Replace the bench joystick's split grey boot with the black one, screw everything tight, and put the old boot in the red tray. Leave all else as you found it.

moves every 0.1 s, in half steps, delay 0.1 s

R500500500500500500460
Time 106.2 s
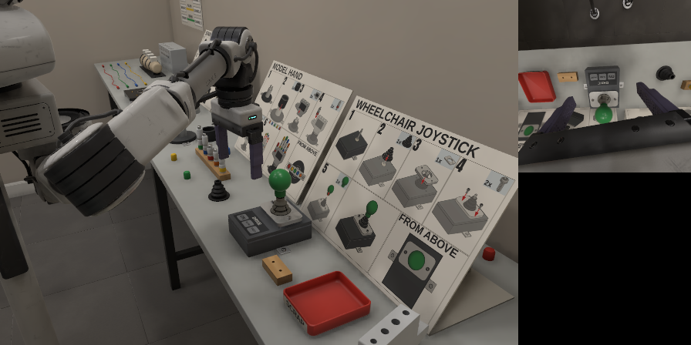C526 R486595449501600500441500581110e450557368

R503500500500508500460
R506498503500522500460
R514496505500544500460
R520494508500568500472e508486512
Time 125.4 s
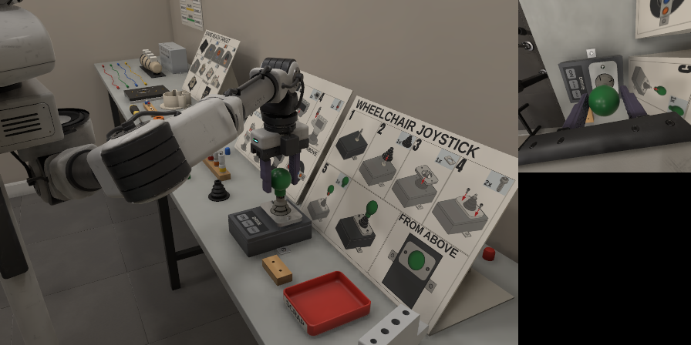C526 R506611457500600500589500545055e463559377

R500498500500596500500e490476505
R500500500500552500500
hold
hold
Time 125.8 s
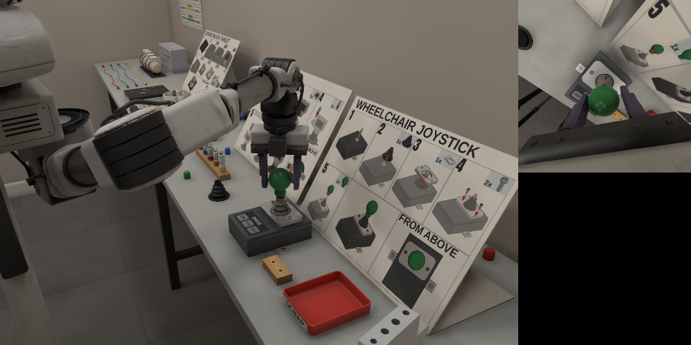C526 R506611456500600500599500483055e461555378

R500500500500498500460
R500500500500500500460
R500500500500500500460
hold
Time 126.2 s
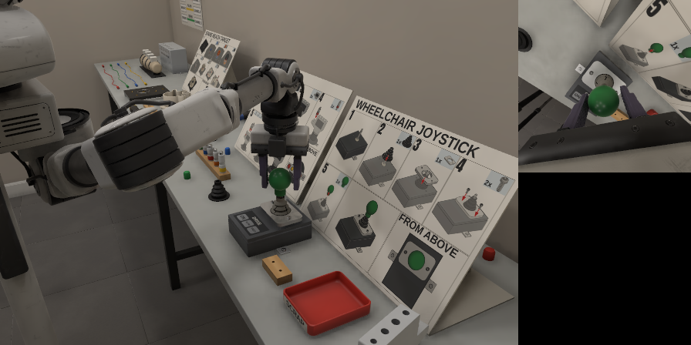C526 R506611456500600500598500482052e461555378

R503500500500500500460
R503500500499500499490
R503500500499474499490
R503500500500430500490
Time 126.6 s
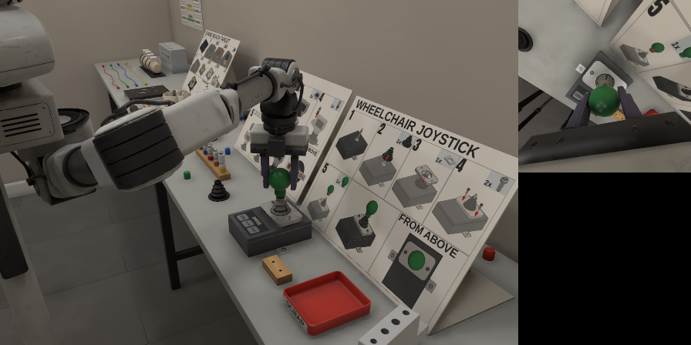C526 R506611456500600500599500483046e461555378

R503500500501394499500e517542494
R503500500501382499500
R503500500501378499500e515540498
R503500500501378499500
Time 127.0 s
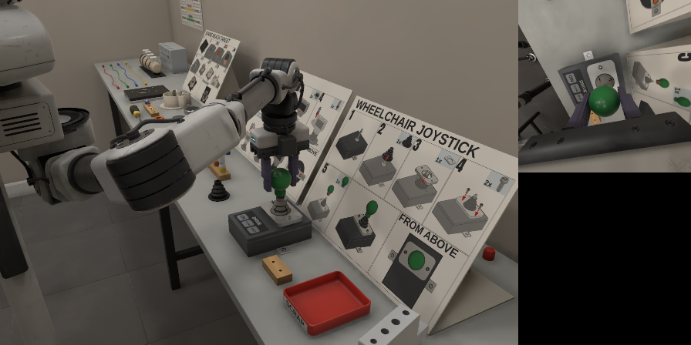C526 R506611456500600500586501550046e464561377

R503500500503378500500
R503500500503378500500e504516498
R503500500503378500500e499500499
R503500500503378500500e500506497
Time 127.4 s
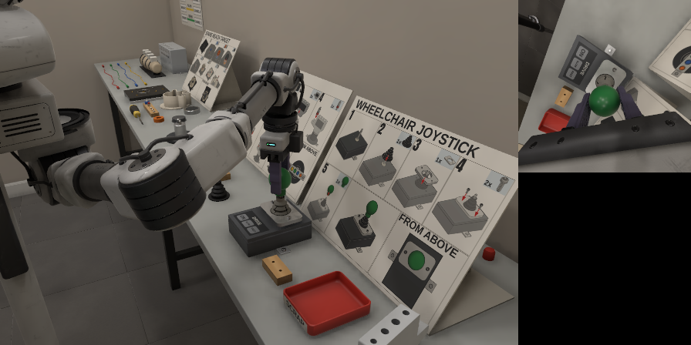C526 R506611456499600499520501598046e467568377

R503500500503378500500e499500499
R503500500503378500500e500506497
R503500500503378500500e496496496
R503500500504378501500e497500497
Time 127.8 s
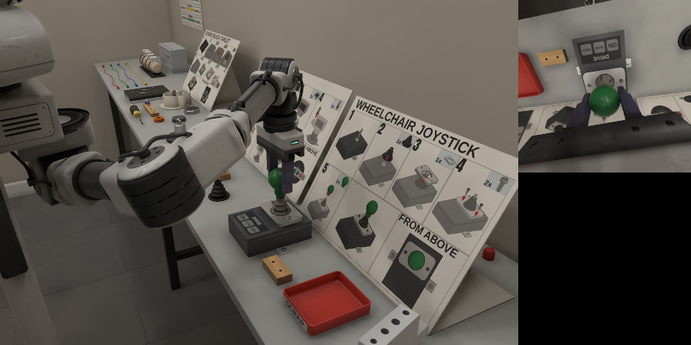C526 R506611456500600498441501581046e466567377

R503500500504380501500e500510497
R503500500503380503500e497504494
R503500500503378503500e501508499
R501500499503378503500e501508499
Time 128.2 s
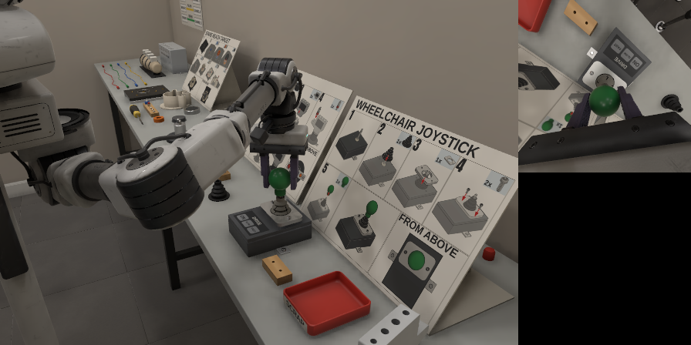C526 R506611456501600499401501511046e466568377

R501500499500378503500e500500500
R501500499500378503500e503502503
R501500499500378503500e500494503
R501500499499378501500e503502503
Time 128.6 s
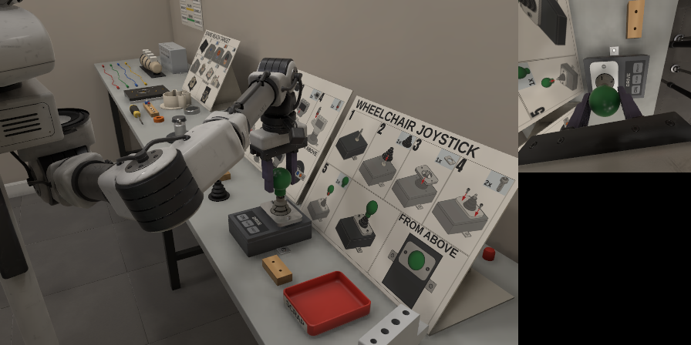C526 R506611457501600501426501433046e466568376

R501500499499378501500e503500503
R501500499500378500500e500500500
R503500500500380500500e503500503
R503500500499380499500e499490501
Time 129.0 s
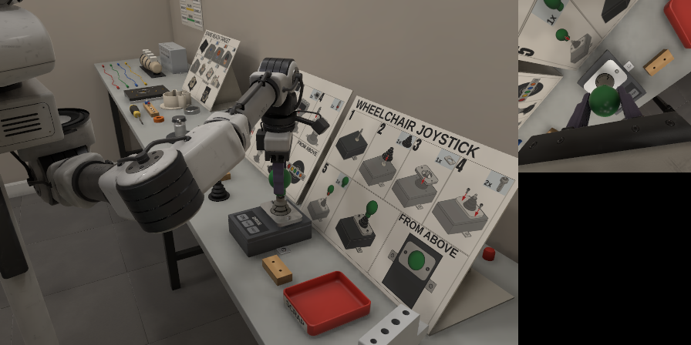C526 R506611457500600501500501400046e466569376

R503500500500378500500e501500501
R503500500501378499500e506514503
R503500500501404499500
R503500500501448499500
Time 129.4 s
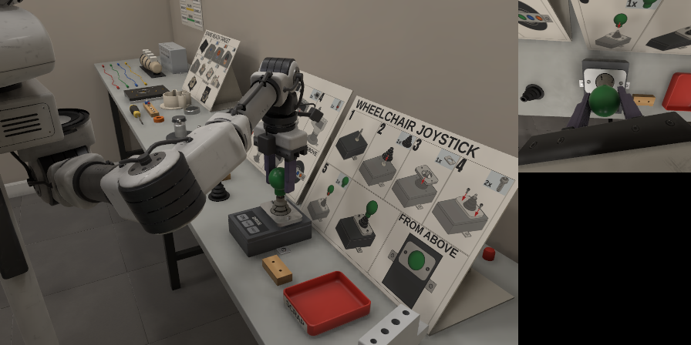C526 R506611457500600500573500432046e467569377

hold
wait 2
R503500500500500500510
R503500500500500500509
hold
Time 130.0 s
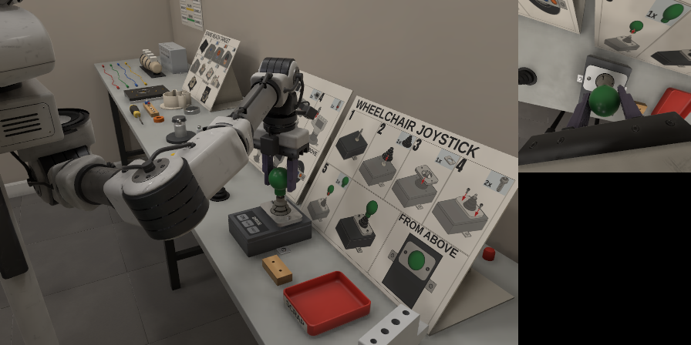C526 R506611457500600500582500443046e467572377

hold
R500500500500526500500
R500500500500570500500e490478496
R500500500500604500500
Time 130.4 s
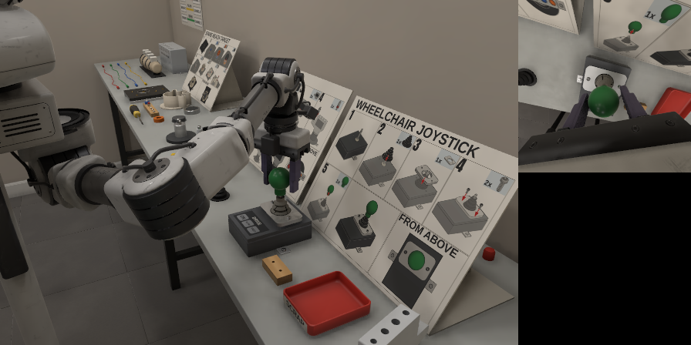C526 R506611456500600500579500438055e467571377

R500498500499618499500e484458499
R500500500500620500500e483456501
R500500500500622500500
R500500500500620500500e483456504
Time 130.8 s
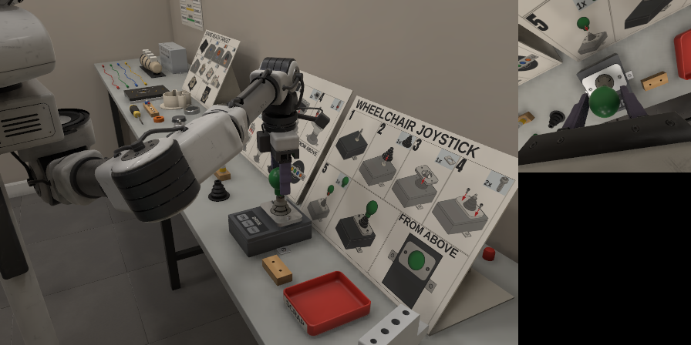C526 R506610456500600500514500401055e464564377

R500500500499620501500e493476505
R499498499499620501500
R500500500500620500500e500500500
R500500500500620500500e500502500
